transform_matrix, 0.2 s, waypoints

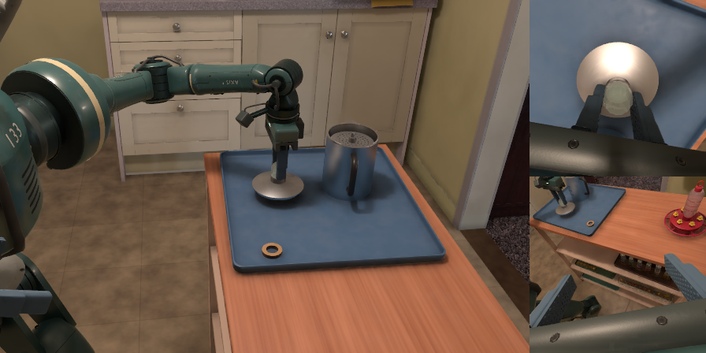R 306 -127 312, 37 76 -53, 92 -39 7, 110. L 312 554 73, 0 -1 -100, -59 81 -1, 32. Camera 709 -419 705, -34 78 -53, 91 42 4
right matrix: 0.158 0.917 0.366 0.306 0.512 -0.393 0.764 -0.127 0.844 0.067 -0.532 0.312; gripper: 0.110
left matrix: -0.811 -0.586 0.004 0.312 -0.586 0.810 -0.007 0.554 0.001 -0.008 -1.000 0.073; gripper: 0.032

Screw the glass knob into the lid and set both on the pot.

right matrix: 0.158 0.917 0.367 0.306 0.512 -0.394 0.763 -0.127 0.844 0.067 -0.532 0.312
left matrix: -0.522 -0.853 -0.002 0.312 -0.853 0.522 -0.007 0.554 0.007 -0.002 -1.000 0.102; gripper: 0.000
